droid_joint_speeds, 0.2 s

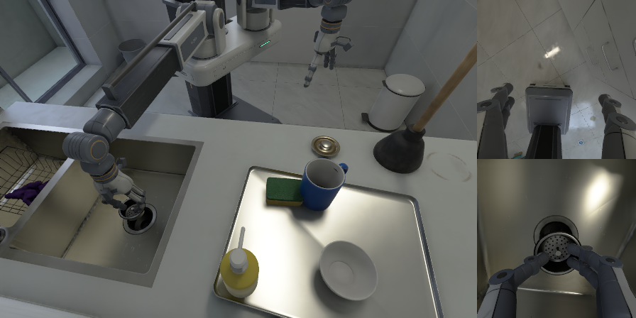R joints 63 89 267 1 -85 -109, 375 -796 66, 5 -5 -100, 70 71 0, 26, tips 0 -20 143, 12 24 147, -12 24 146. L joints -25 105 136 0 -105 115, 536 -61 214, 0 0 -100, 0 -100 0, 126, tips 0 75 145, 12 -74 147, -12 -74 147. Torso joints 413. Camera 852 -794 679, -45 44 -78, 73 68 -4

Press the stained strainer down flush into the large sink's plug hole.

[0.00, 0.02, -0.005, 0.00, -0.02, 0.00, 0.16, 0.000, 0.000, 0.000, 0.000, 0.005, -0.005, 0.000, 0.000, 0.000, 0.01, 0.02, 0.002, 0.00, -0.02, -0.01, 0.00, 0.000, 0.000, 0.000, 0.000, 0.000, 0.000, 0.000, 0.000, 0.000, -0.042]
